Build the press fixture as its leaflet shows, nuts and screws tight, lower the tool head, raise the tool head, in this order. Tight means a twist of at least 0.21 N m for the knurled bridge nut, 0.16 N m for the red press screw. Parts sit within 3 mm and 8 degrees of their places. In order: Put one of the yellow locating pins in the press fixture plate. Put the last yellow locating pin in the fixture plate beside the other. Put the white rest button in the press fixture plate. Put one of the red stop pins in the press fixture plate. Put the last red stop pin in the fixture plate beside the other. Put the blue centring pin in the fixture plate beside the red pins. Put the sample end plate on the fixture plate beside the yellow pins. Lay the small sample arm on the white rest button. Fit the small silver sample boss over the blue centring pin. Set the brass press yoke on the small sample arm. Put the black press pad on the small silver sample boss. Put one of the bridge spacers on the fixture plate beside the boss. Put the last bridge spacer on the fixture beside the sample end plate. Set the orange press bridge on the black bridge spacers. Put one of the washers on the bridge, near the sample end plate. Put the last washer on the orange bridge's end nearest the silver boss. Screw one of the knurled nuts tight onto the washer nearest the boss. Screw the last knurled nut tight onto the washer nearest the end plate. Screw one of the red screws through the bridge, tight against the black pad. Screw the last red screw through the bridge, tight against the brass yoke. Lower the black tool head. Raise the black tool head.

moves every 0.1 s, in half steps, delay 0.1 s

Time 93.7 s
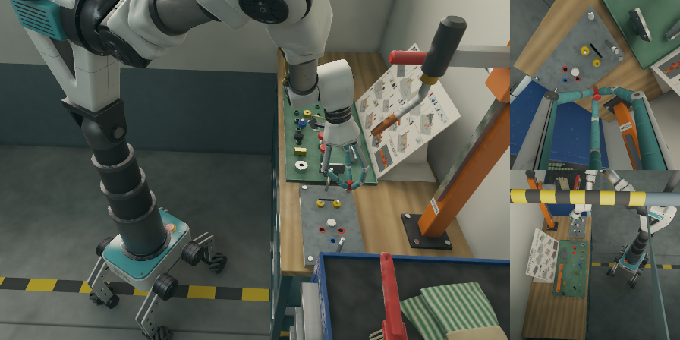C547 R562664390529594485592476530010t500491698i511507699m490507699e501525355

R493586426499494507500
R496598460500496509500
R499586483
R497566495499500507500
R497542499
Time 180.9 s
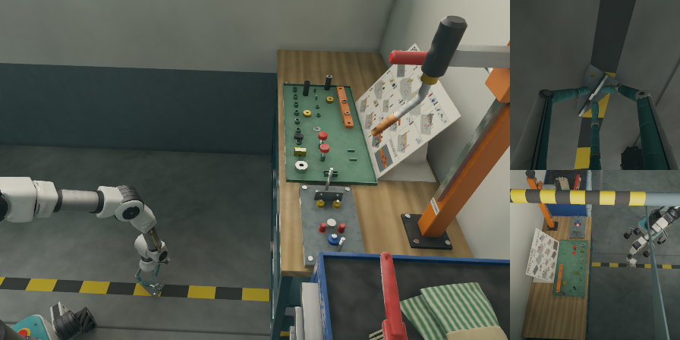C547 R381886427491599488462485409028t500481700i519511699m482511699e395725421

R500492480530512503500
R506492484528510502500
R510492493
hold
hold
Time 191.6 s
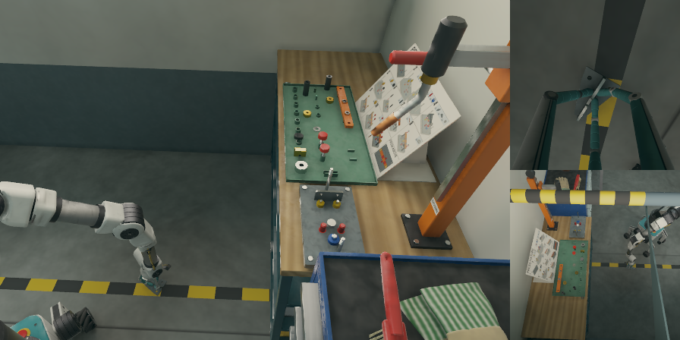C547 R384890429493600503461500408009t500489699i508506698m490506699e398730408

Rt500512496m513491495
Ri488489495m510491496
Rt500510497i489489495m509491496
Ri489488495m509490496
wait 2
R496496502
R496490502i490488494m508490495
R497484504
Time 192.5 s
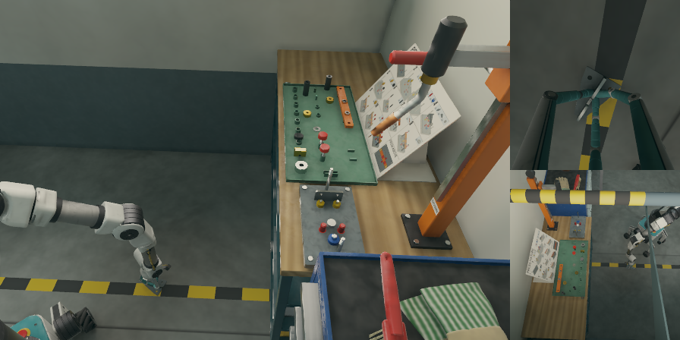C547 R383891429493600503461500408002t500491698i504504698m494505698e398729408

R501478502t500512496i491488495
R503476501
R501478497
R499482498
R500486500i492488495m507492496
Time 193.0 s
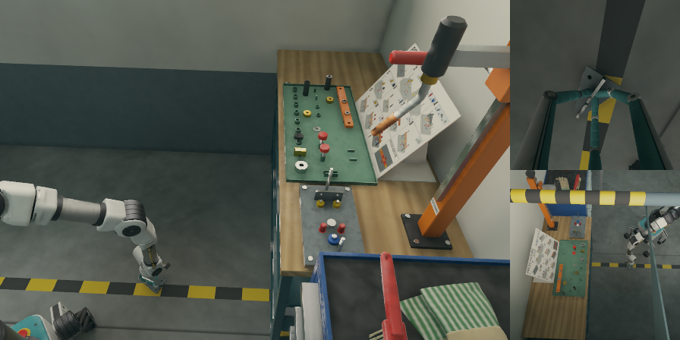C547 R383888430493600503461500408002t500489699i504503698m494503697e400726410

hold
hold
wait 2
Rt500513495i493488495m506492497
hold
hold
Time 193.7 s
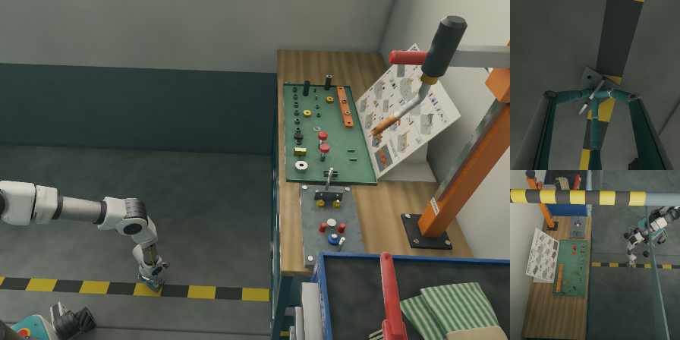C547 R383887430492600503461500408002t500489699i504503698m494503698e400726410

R500488500
R500482500i494487495m505492497
R500476500
R499476498
R502474499i488493494m511494494
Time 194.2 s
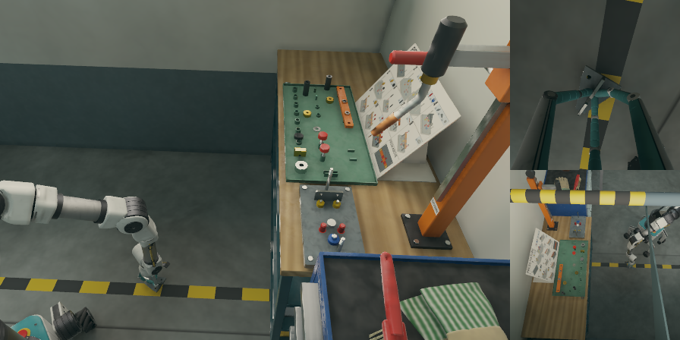C547 R383885430493600503461500408002t500489699i504502698m494503698e401723412

R501476497
R502476499
R500478500
Rt500512496i489490494m511493495
hold
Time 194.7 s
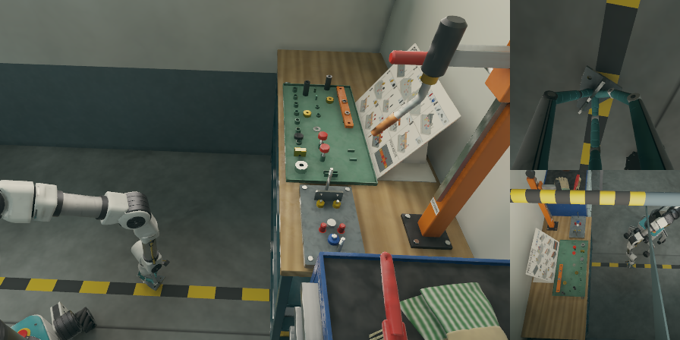C547 R383881430493600503461500408002t500490698i503504698m495504697e403719413

hold
hold
hold
hold
hold
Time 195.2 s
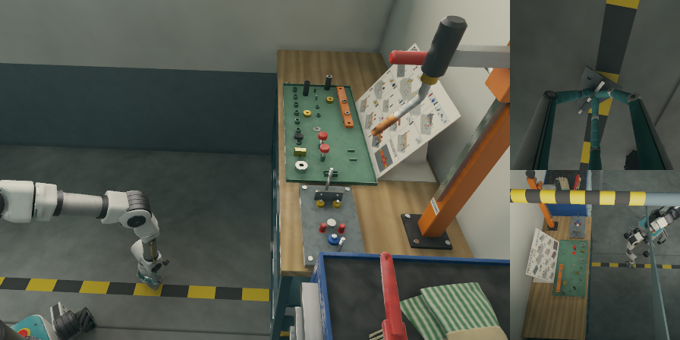C547 R383881430492600503461500408002t500490699i503504698m495504697e403719413

hold
hold
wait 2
Ri490489494
hold
hold
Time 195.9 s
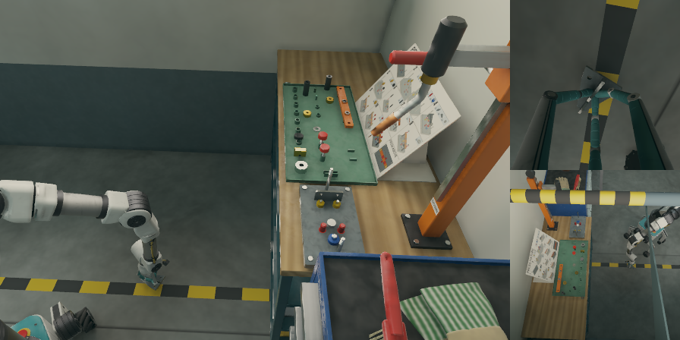C547 R383881430492600503461500408002t500489699i503503698m495504697e403719413

hold
hold
hold
hold
hold
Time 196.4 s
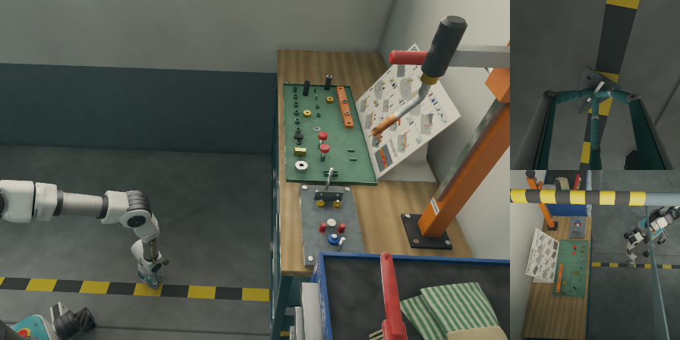C547 R383881430492600503461500408002t500489699i503503698m495504697e403719413

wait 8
R500502500i490488494
R500510500
R499516498
R499518498503500501500i488492494
R500518500
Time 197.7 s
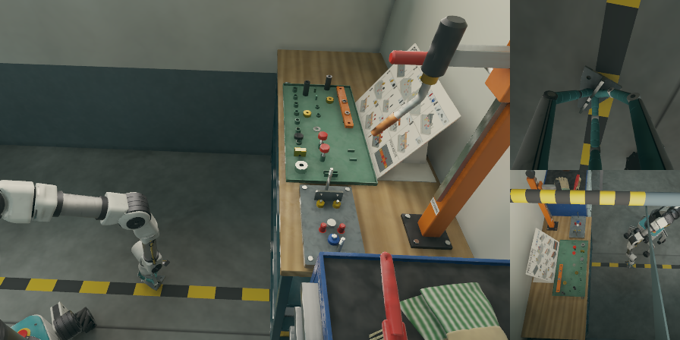C547 R383883429492600503461500408002t500489699i504503698m495503697e402722411

R500518500
R500518500
R498518501
R498518501
R500514500
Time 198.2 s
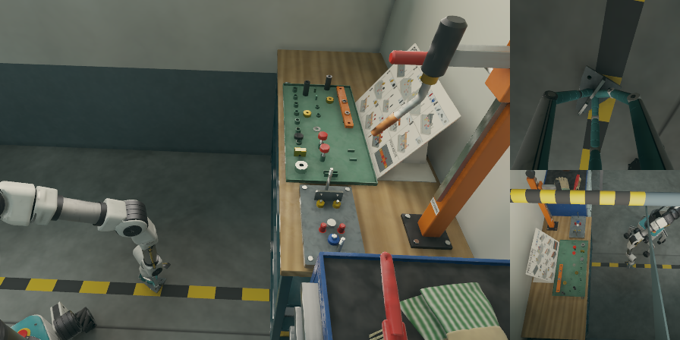C547 R383888430492600504461500408002t500489699i503504698m495504697e400727408

R500508500
hold
R500498500
hold
hold
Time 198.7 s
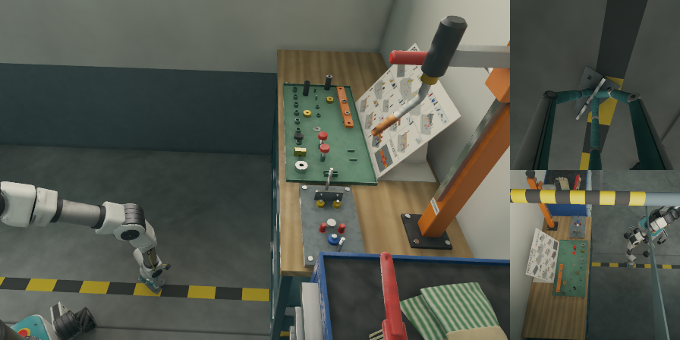C547 R383890430492600504461500408002t500489699i503504698m495504697e398729407

R502498499t500506498i494496497m505497498
Rt500499500i500500501m500500501
R500496500i501500500m499500500
Rt500498500i501500500m499500500
Rt500498500i502500499m498501499
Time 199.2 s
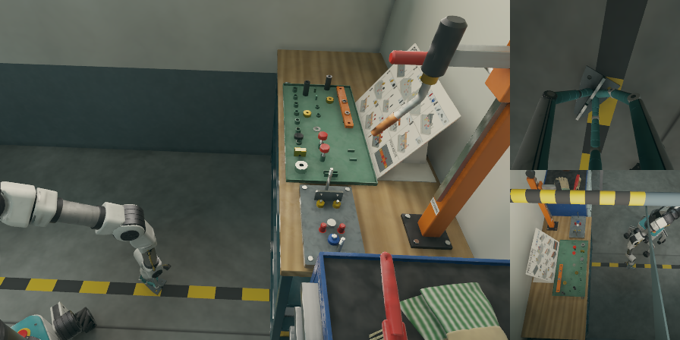C547 R383890430492600504461501408005t500488699i505505698m493505698e398729407

Rt500498500i502501500
Rt500498500i503501500m497501500
Rt500499500m498501500
Rm499500500
Ri503502500m499501500
Rt500499500i505502501m497501501
Rm496502502
R500496500i503501501
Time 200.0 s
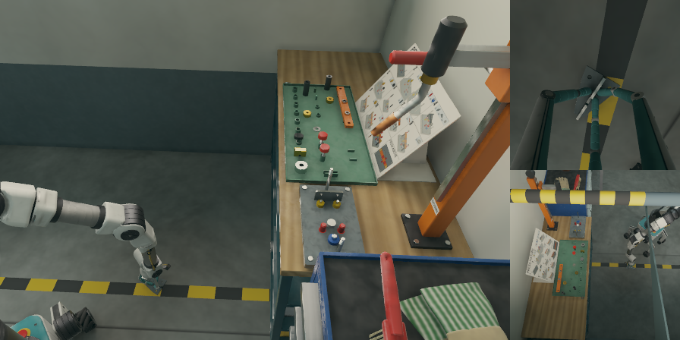C547 R383890430492600504461501408015t500485699i511508699m489507698e398729407

R500494500
R500492500i502500500
Rm499500500
Ri501500500
hold
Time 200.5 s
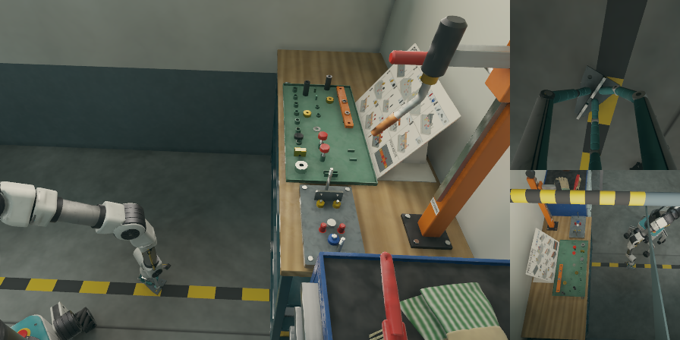C547 R383889430492600504461501408020t500484699i514508699m486508699e399728408

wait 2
R492498502498502496500
R491500504497504495500
R492502506497504495500
R499504503
hold
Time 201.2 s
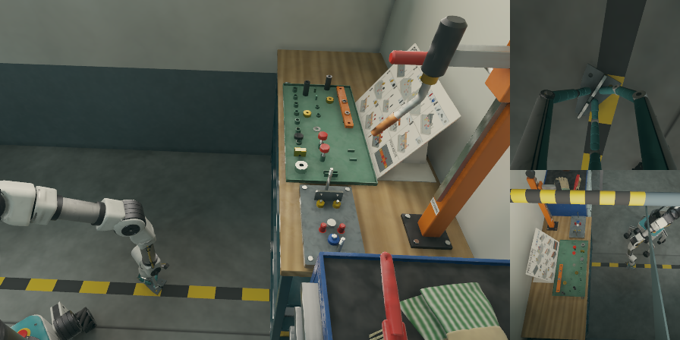C547 R382890430494600503460500408020t500484699i514508699m486508699e397728412

R502500499499500498500
hold
hold
Ri501501501
hold
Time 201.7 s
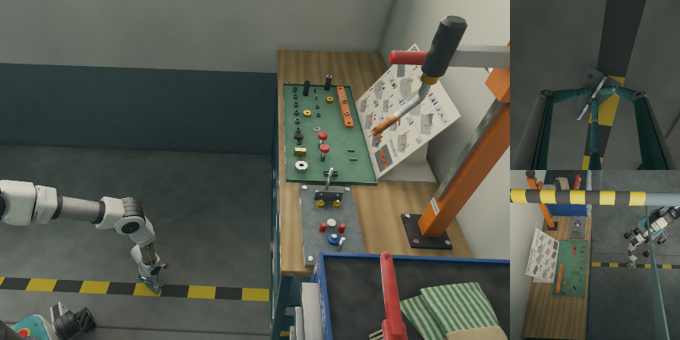C547 R382890430495600502460500409019t500484699i513508699m486508699e396729413

hold
Rt500504500i497498500m504498500
hold
Ri496498500m504498500
Rt500504500i497498500m504498500
Ri497498500m504497500
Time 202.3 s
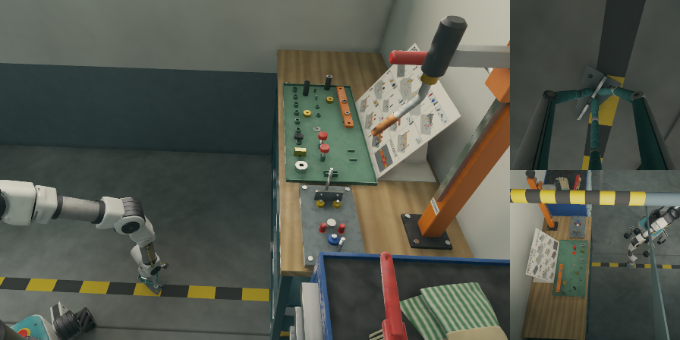C547 R382890430495600502460500409011t500489699i510506699m490506699e396728413

Rt500504500i501500500m504497500
R500500500t500499500m504497500
Rm505496499
Rt500498500m505496499
Rm505496499
Rt500506498i493497498m508494497
Rt500513496i485492495m515490493
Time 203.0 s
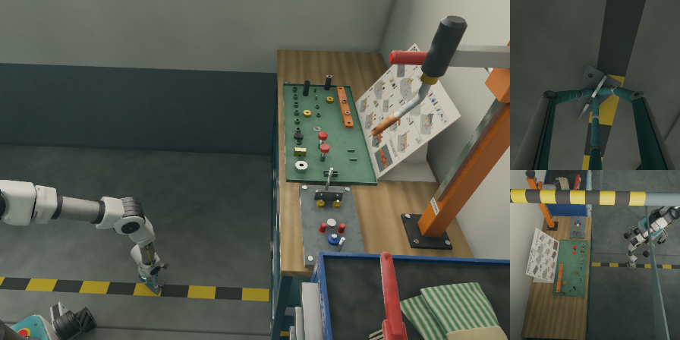C547 R382890430495600502460500409008t500488699i510506699m494505700e396729413

Rt500517493i480489491m520487489
Ri485490493
Rt500516494i486489493m518486490
Ri484490493m518487491
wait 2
R500488500
R500480500
R500472500
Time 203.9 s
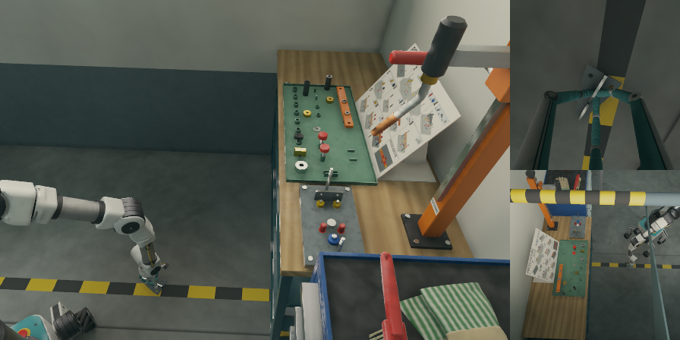C547 R382890430495600502460500409002t500491698i506505698m497505699e397728413

R499468498
R499468498
R500470500
R502478499
hold
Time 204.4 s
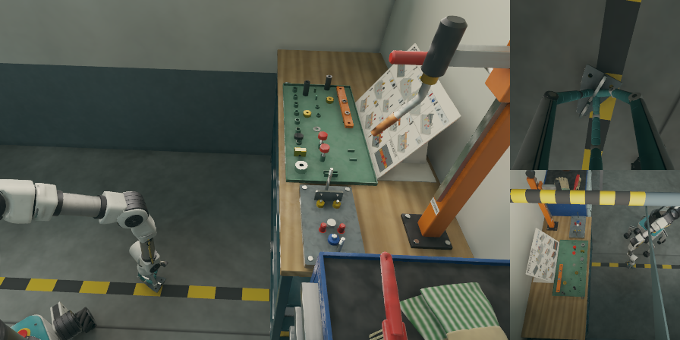C547 R382885431496600502460500409002t500491698i506505698m497505699e399723416

R499492498
hold
hold
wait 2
R500478500
R500462500
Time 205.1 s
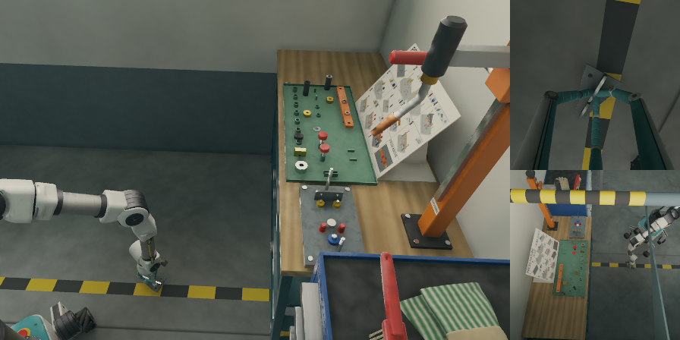C547 R382884430495600502460500409002t500491698i506505698m497505699e400722417

R502446499
R500438500
R502442499
R500450500
R499466498
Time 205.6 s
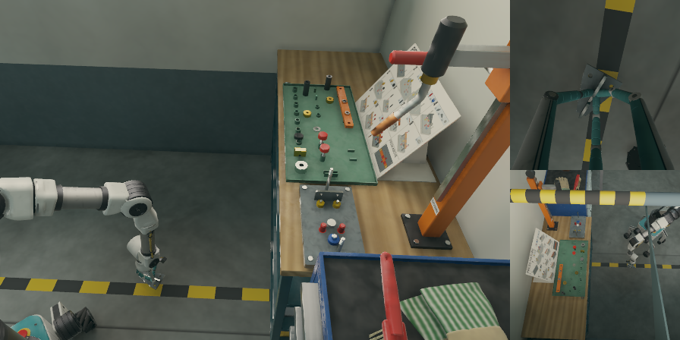C547 R382874430496600502460500409002t500491698i506505698m497505699e404712421

hold
R500490500
hold
hold
hold
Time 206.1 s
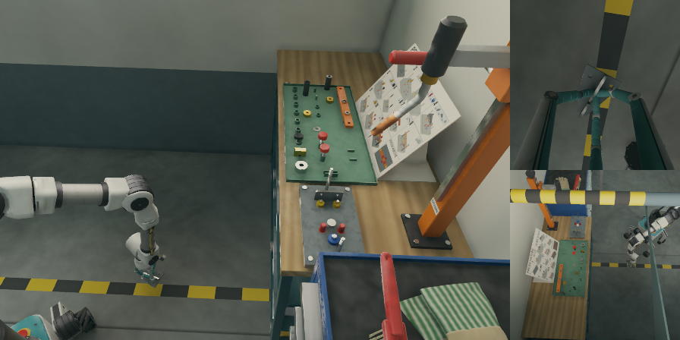C547 R382872430495600502460500409002t500491698i506505698m497505699e405710422

hold
R500494500
R498488501e499498498
R497480504501500502500e501490497
R497472504e501480497
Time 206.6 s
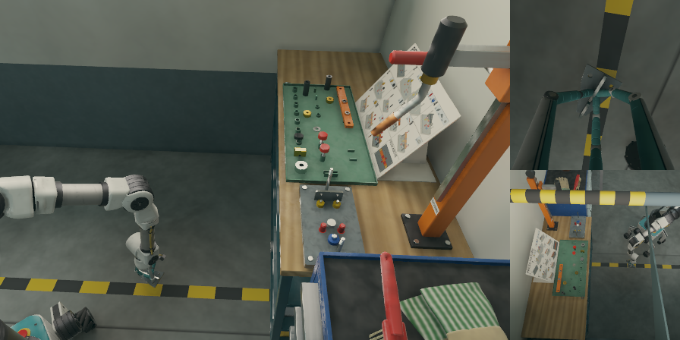C547 R382871431495600502460500409002t500491698i506505698m497505699e405709422

R499464503e502472499
R496454502e502464499
R496444502e502454499
R496436502503500501500e504446500
R499430503e506440504
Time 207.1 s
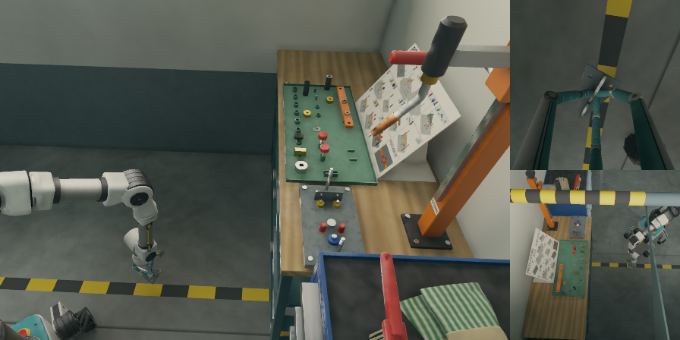C547 R381862432494600503460500409002t500491698i506505698m497505699e406701422

R501434502e504444503
R501434502e504442503
R500438500e502446499
R499438498e503448496
R499440498e501448497
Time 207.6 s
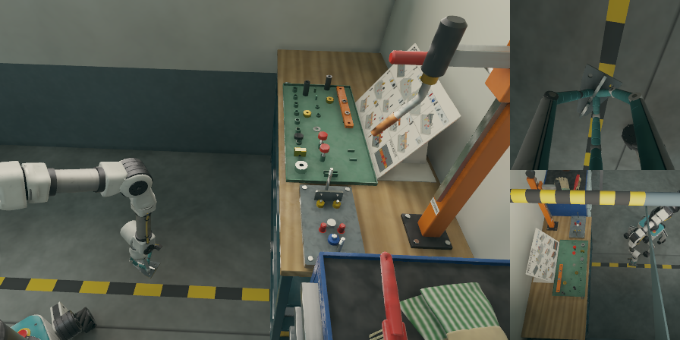C547 R381849432494600504459501409002t500491698i506505698m497505699e407689422

R501440497e501448497
R502438499e501446497
R502436499e501444497
R501436497e503444496
R499442498e500450496
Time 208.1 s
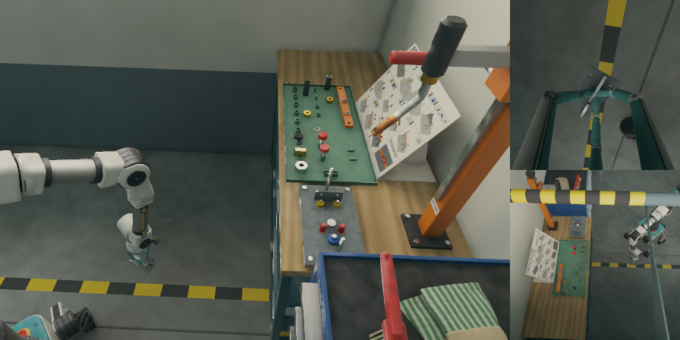C547 R381837432494600504459501409002t500491698i506505698m497505699e408677421

R501442497e501448497
R501442497e501450497
R502444499e500452496
R501442497e500450496
R501442497e498450496
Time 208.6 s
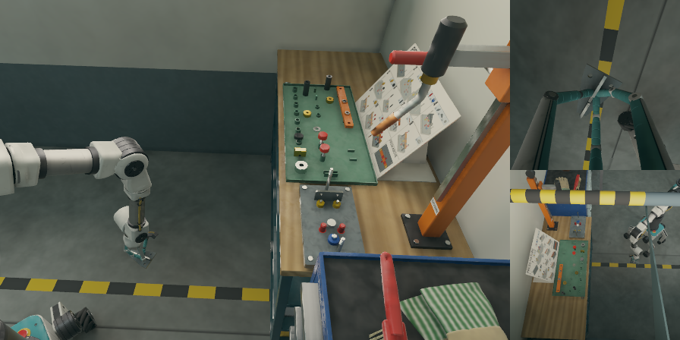C547 R381827432494600504460501409002t500491698i506505698m497505699e408666420

R501442497e498448496
R501440497e498448496
R503438496499500498500e501444497
R501442497e498448496
R501442497e498448496
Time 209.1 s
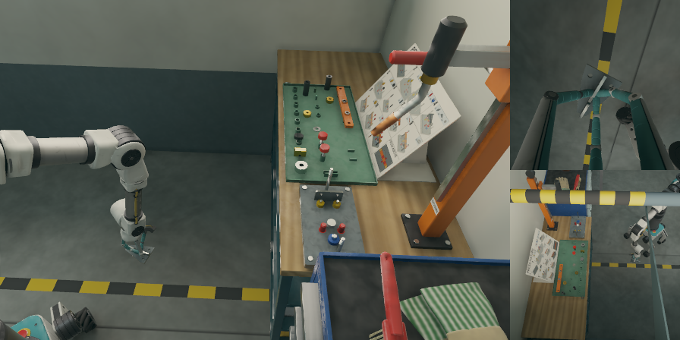C547 R381815432494600503459501409002t500491698i506505698m497505699e409655419

R502440495e498448496
R503438496e501444497
R501440497e499448498
R501446497e498452496
R501446497e498452496
